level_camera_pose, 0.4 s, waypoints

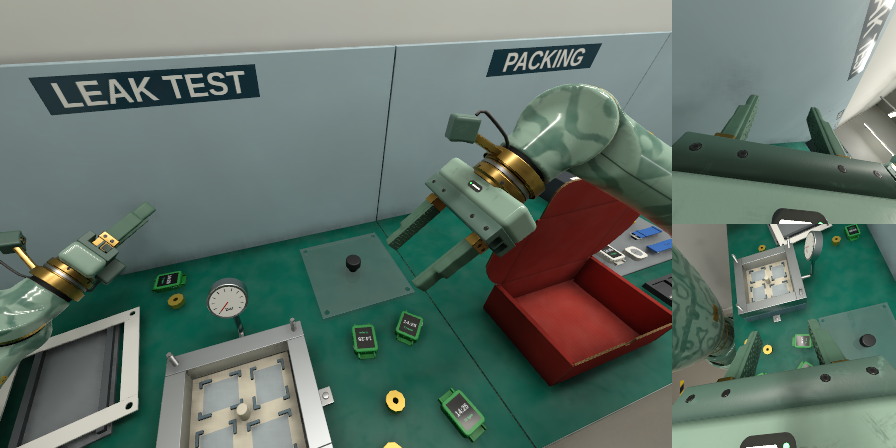R 91 251 242, -69 70 -21, -29 0 96, 60. L -336 300 390, 42 -16 89, 65 -64 -42, 63. Base. Camera 475, 0 63 78, 100 0 0
R523563311431570479471500596060 L416575348542484589565436458063 B500500500

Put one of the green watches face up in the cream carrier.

L416585354502488599558419489063
